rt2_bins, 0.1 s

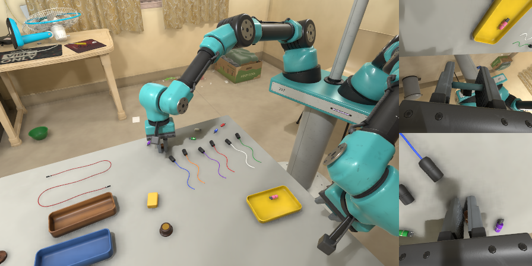R 849 -208 14, 5 8 -100, 86 -51 0, 10. L 744 313 97, -37 -43 -82, -2 -88 47, 33. Camera 1196 366 573, -54 -59 -60, -73 68 -1

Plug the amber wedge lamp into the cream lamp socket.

0 128 128 128 128 128 128 255 128 128 128 128 128 128 254
